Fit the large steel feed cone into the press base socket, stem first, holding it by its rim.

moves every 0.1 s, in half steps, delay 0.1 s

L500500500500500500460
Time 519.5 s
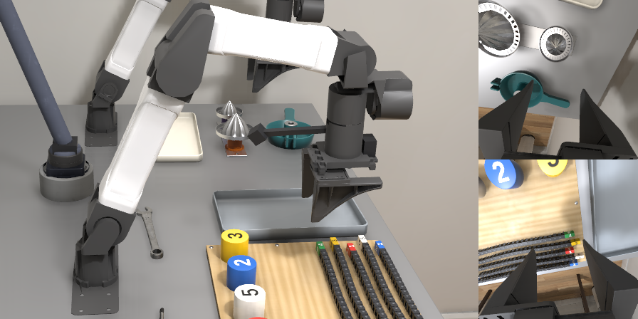C524 R536646530497600500486500599075 L516648677498600499486500599075

L496500495500494500460
L490500485499486498460
L479500472501476497470
L468498456501472497500
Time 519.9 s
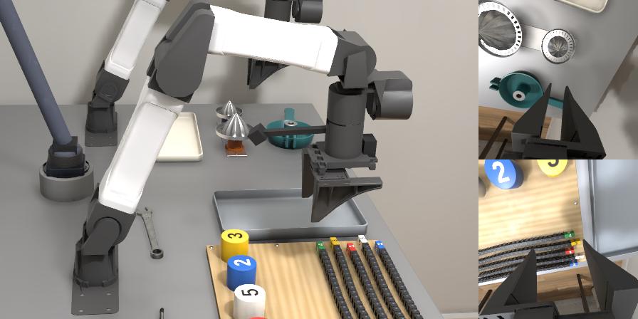C524 R536646530497600500486500599075 L514648675498600499480500598012

L458496441501468497500
L448498430501466497500
L445504429501466497500
L452514435501466497500
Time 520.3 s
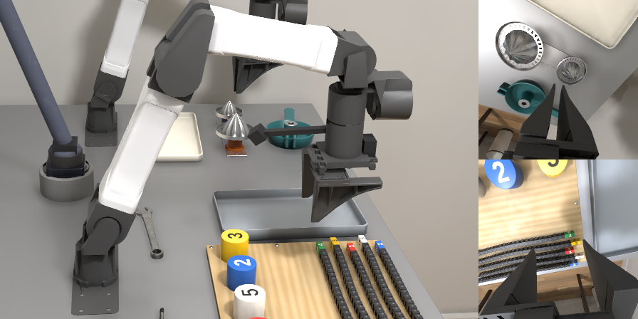C524 R536646530497600500486500599075 L506648664499600500460500592011

L464524451502466499500
L478532470500466500500
L489530487499468498500
L495522498501470497500
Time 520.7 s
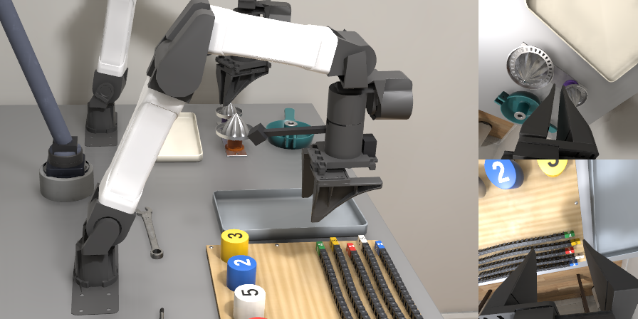C524 R536646530497600500486500599075 L500653656499600500441500581011

L499512503501476497500
hold
hold
hold
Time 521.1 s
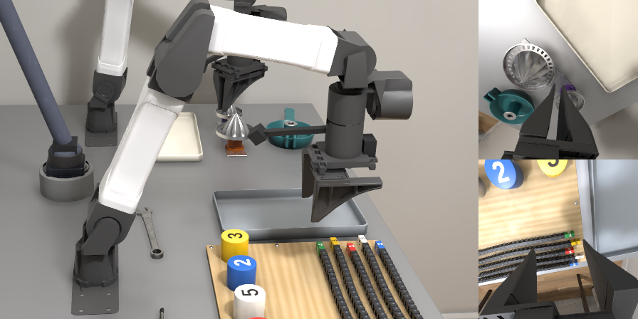C524 R536646530497600500486500599075 L500655656500600500431500573011

L499510492500500500500
L500520483498502501500
L499526481
L500530483497500503500
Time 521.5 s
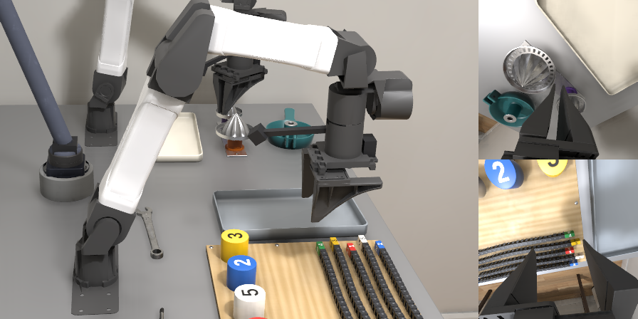C524 R536646530497600500486500599075 L500657654500600499432501573011

L500530489
L500528494
L499520496
L499514498
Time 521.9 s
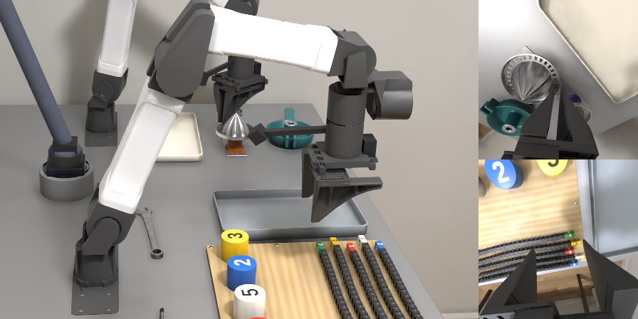C524 R536646530497600500486500599075 L500662652499600498432500573011

hold
L499506496
hold
L497504499498500501489
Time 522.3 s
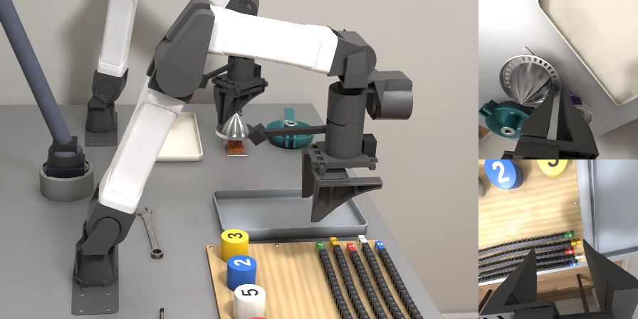C524 R536646530497600500486500599075 L500663652499600498432501573011

L499504498
hold
hold
hold
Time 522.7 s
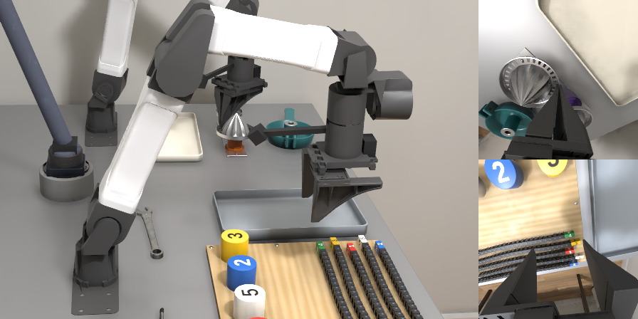C524 R536646530497600500486500599075 L500663652499600498432501573002

hold
L502492499
L502478499499500498500
L504466499
L504458499
L504454499
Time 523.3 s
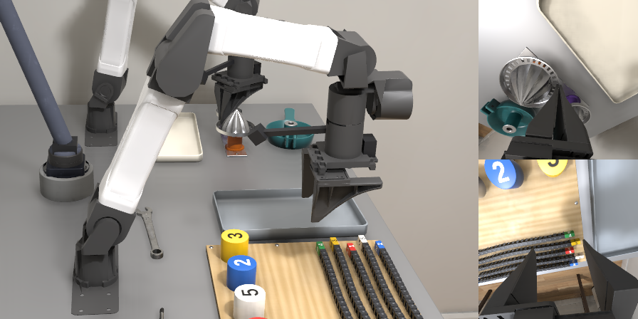C524 R536646530497600500486500599075 L499660652498600498432500573002

L504454500
L515458505499496498500
L531464514499492498500
L557474526499490498500
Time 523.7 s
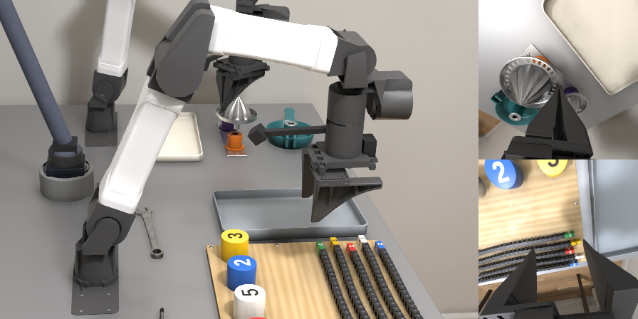C524 R536646530497600500486500599075 L501653653499600498431501572002

L578486537499490498500
L591496542499490498500
L595498543499488498500
L586500536499488496500
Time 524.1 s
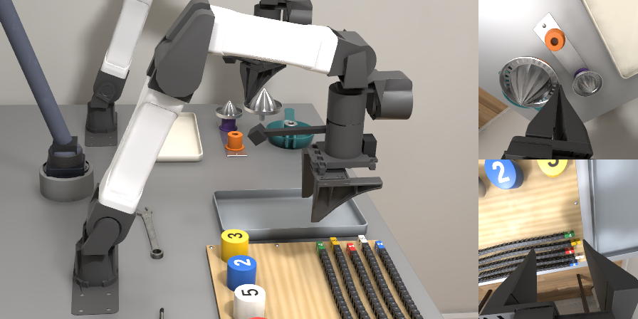C524 R536646530497600500486500599075 L515651660500600498426501567002

L569500529497488497500
L546500521497488499500
L531500514497490499500
L519506506
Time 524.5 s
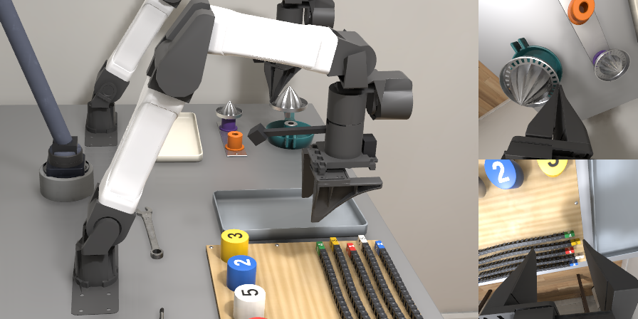C524 R536646530497600500486500599075 L527651665501600498421502561002

L511510502
L504510500
L504502499
hold
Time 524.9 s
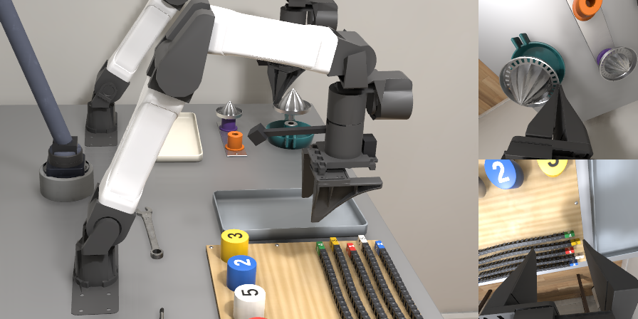C524 R536646530497600500486500599075 L529653666502600497420503560002

L502500499
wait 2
L504502499
L504504499
L502506499
L502508499
L504510499
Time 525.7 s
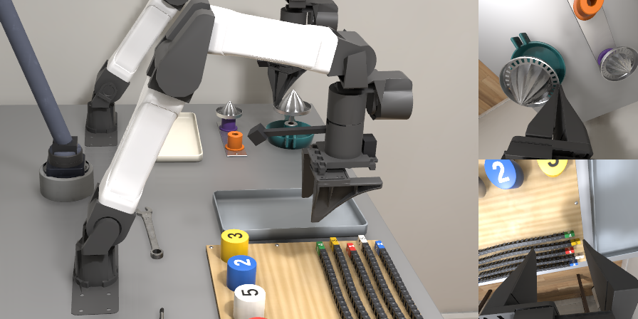C524 R536646530497600500486500599075 L529654666501600498420503560002

L504510499
L504510499
hold
hold
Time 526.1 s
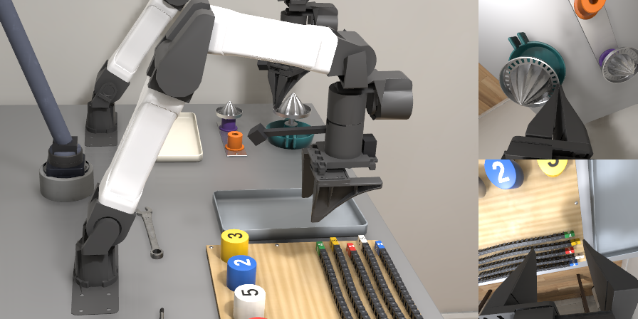C524 R536646530497600500486500599075 L529656666501600497420503560002

hold
L504510494500500500500
L503518490
L503526492500500500500
L503530492
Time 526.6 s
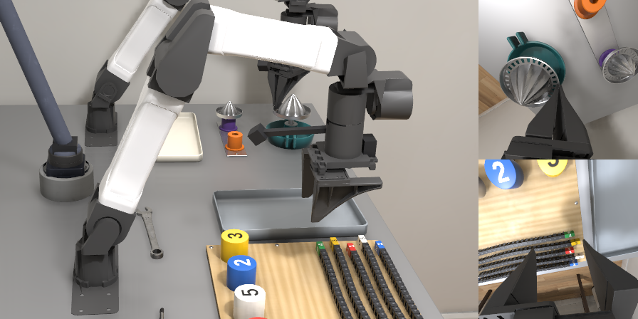C524 R536646530497600500486500599075 L529657666501600498420502560002

L503526492
L503522492
L503516492
L503514492
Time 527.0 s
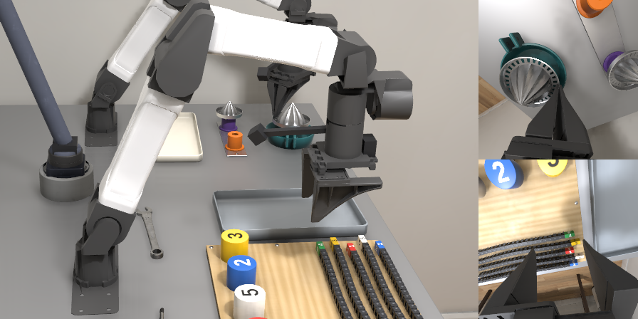C524 R536646530497600500486500599075 L529661666500600498420501560002

L503512492
L503510492
hold
L505510492
hold
hold
L500500500500500500500
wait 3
L501502497500500500510
L501500497500500500508
hold
hold
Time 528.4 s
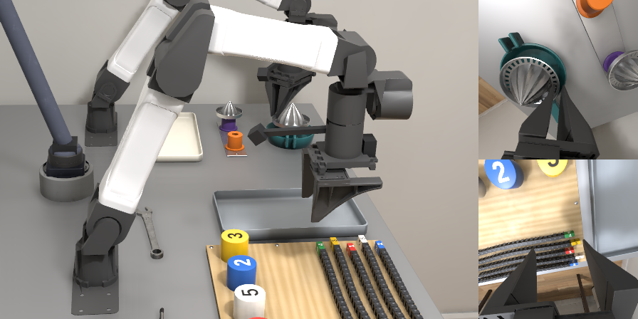C524 R536646530497600500486500599075 L529661666500600499420501560009

L503498497
L504492494499500498500
L506482493499500496500
L504472494
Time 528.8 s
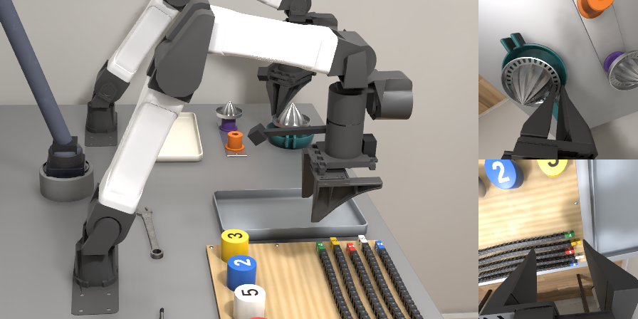C524 R536646530497600500486500599075 L529661665501600498420502560009

L500460500
L493450509
L481446518499500498540
L460446530500500500540
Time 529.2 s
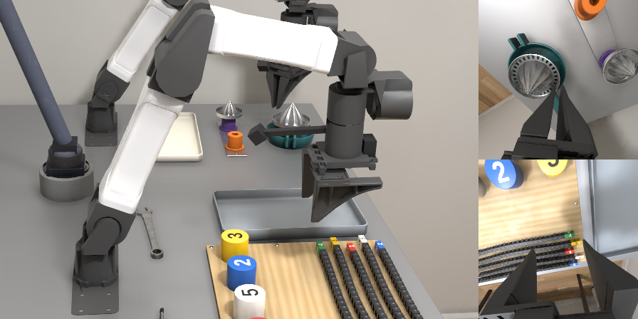C524 R536646530497600500486500599075 L529654666501600498420502560010

L448452537500498500540
L447462535500500500534
L456474530
L468484518
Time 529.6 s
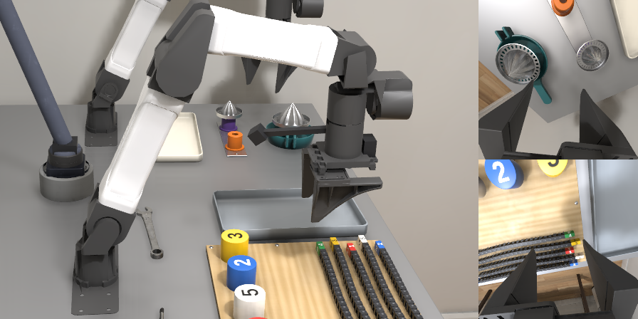C524 R536646530497600500486500599075 L520646673501600498420502560075

L479490512
hold
hold
hold
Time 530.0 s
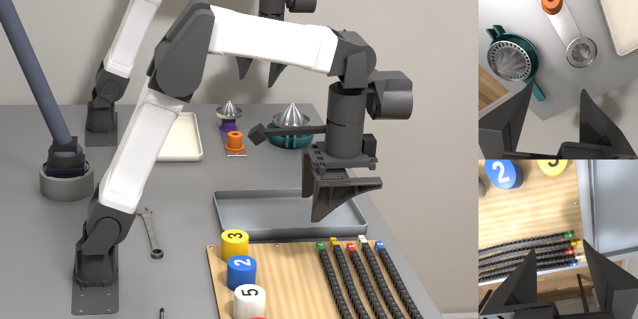C524 R536646530497600500486500599075 L517645675501600498420502560075

hold
hold
hold
hold
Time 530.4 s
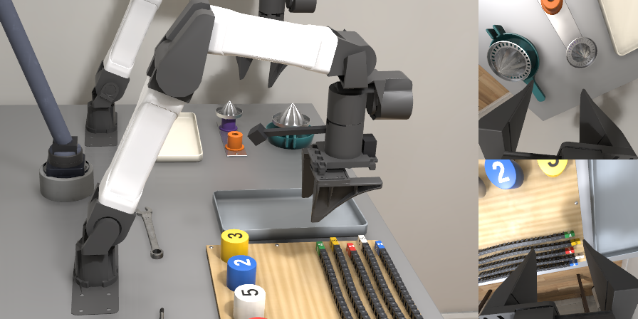C524 R536646530497600500486500599075 L517645675501600498420502560075

hold
hold
hold
hold
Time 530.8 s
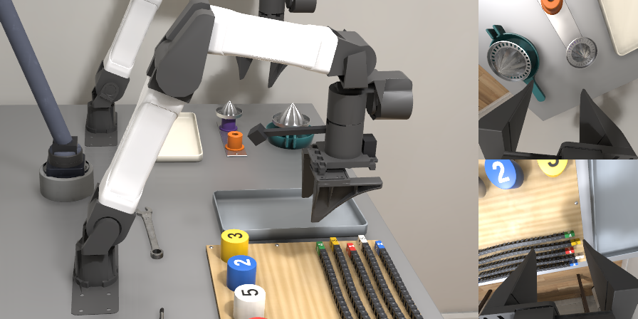C524 R536646530497600500486500599075 L517645675501600498420502560075

done
